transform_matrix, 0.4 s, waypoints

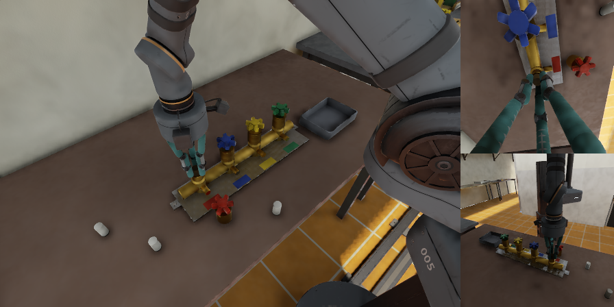R 512 -272 87, 0 0 -100, -96 28 0, 18. Base. Camera 364 92 552, 10 -67 -74, -99 -9 -6
matrix: -0.281 -0.960 -0.002 0.512 -0.960 0.281 0.002 -0.272 -0.001 0.002 -1.000 0.087; gripper: 0.018
base: 0.000 0.000 0.000

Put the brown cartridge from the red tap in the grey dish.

matrix: -0.293 -0.956 -0.003 0.505 -0.956 0.293 -0.007 -0.277 0.007 0.001 -1.000 0.157; gripper: 0.000
